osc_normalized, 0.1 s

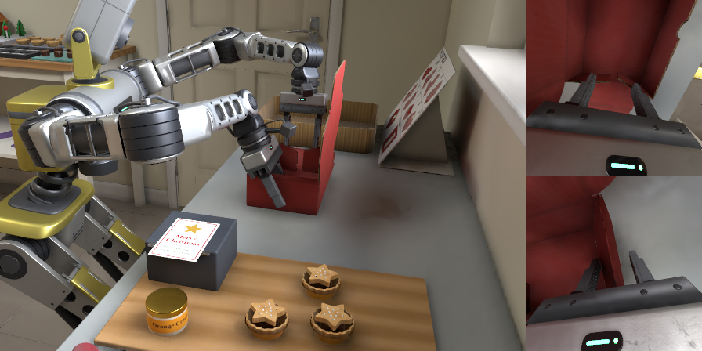R 486 -121 35, 46 -8 -89, -18 -98 -1, 52. L 522 87 84, -1 -17 -98, -98 18 -2, 63. Base. Camera 508 -1034 480, -6 91 -40, 100 8 2

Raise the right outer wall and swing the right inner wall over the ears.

[0.001, 0.000, -0.007, 0.000, 0.000, 0.000, 0.19, 0.000, 0.000, 0.000, 0.000, 0.000, 0.000, -0.16, 0.000, 0.000, 0.000]
